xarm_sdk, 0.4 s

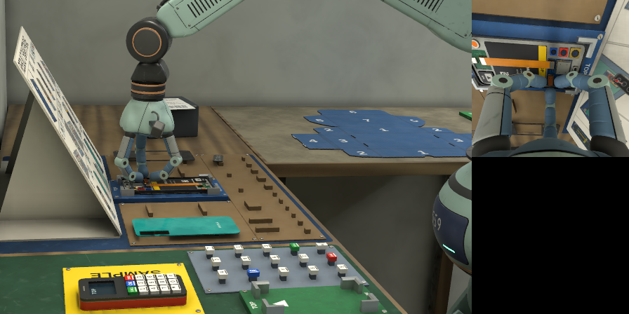R 599 -84 15, 0 0 -100, 94 -33 1, 14, tips 0 -16 133, 13 8 133, -12 7 133. Base. Camera 622 1274 435, -13 -96 -26, -99 12 6
arm.set_servo_cartesian([598.5, -83.6, 15.3, 179.7, 0.1, 70.6])
arm.set_gripper_position(82)
arm.move_thumb(0.0, -15.5, 133.0)
arm.move_index(13.1, 8.1, 133.0)
arm.move_middle(-11.8, 6.9, 132.7)
base.move(0.0, 0.0, 0.0)

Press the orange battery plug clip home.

arm.set_servo_cartesian([598.6, -83.6, 23.3, 179.7, 0.1, 70.7])
arm.set_gripper_position(172)
arm.move_thumb(0.0, -26.5, 132.9)
arm.move_index(23.3, 13.2, 133.0)
arm.move_middle(-23.2, 13.8, 132.8)
